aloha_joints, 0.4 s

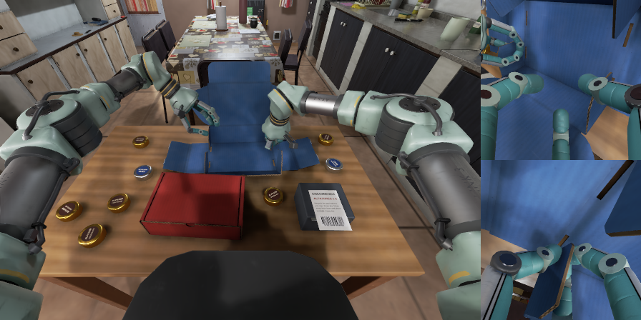R joints 92 19 -104 68 -120 78 120, 678 -118 30, 32 1 -95, -3 100 0, 0, tips 0 -7 145, 4 5 144, -5 5 145. L joints 90 21 -87 41 -83 97 117, 657 102 128, -5 -64 -77, -64 61 -47, 40, tips 0 28 146, 24 -14 146, -24 -14 146. Torso joints 259. Base. Head 0 45. Camera 108 1 517, 70 0 -71, 0 -100 0
[1.569, 0.369, -1.521, 0.719, -1.450, 1.698, 2.036, 0.28, 0.000, 0.028, 0.146, 0.024, -0.014, 0.146, -0.024, -0.014, 0.146, 1.609, 0.327, -1.819, 1.195, -2.093, 1.357, 2.091, 0.00, 0.000, -0.007, 0.145, 0.004, 0.005, 0.144, -0.005, 0.005, 0.145, 0.259, 0.000, 0.000, 0.000, 0.001, 0.785]

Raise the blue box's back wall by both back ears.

[1.421, 0.374, -1.348, 0.565, -1.215, 1.751, 2.191, 0.32, 0.000, 0.030, 0.146, 0.026, -0.015, 0.146, -0.027, -0.015, 0.146, 1.600, 0.321, -1.821, 1.181, -2.084, 1.361, 2.079, 0.31, 0.000, 0.023, 0.122, -0.029, -0.016, 0.110, 0.029, -0.017, 0.108, 0.259, 0.000, 0.000, 0.000, 0.000, 0.785]
